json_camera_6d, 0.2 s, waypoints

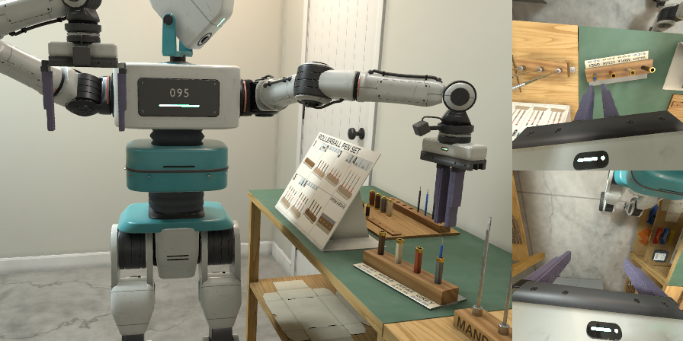R -351 -95 1042, -3 98 21, 98 -1 20, 128. L 399 103 1061, -3 98 21, -46 -20 86, 18. Base. Camera 486, 3 -98 -21
{"right": {"position": [-0.351, -0.095, 1.042], "rotation": [-0.198, -0.211, 0.957, 0.980, -0.011, 0.200], "gripper": 0.128}, "left": {"position": [0.399, 0.103, 1.061], "rotation": [-0.885, 0.069, -0.460, -0.464, -0.197, 0.864], "gripper": 0.018}, "base": [0.000, 0.000, 0.000]}

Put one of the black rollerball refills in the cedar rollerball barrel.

{"right": {"position": [-0.351, -0.095, 1.042], "rotation": [-0.197, -0.210, 0.958, 0.980, -0.011, 0.200], "gripper": 0.128}, "left": {"position": [0.414, 0.077, 1.101], "rotation": [-0.893, 0.065, -0.445, -0.449, -0.198, 0.871], "gripper": 0.018}, "base": [0.000, 0.000, 0.000]}
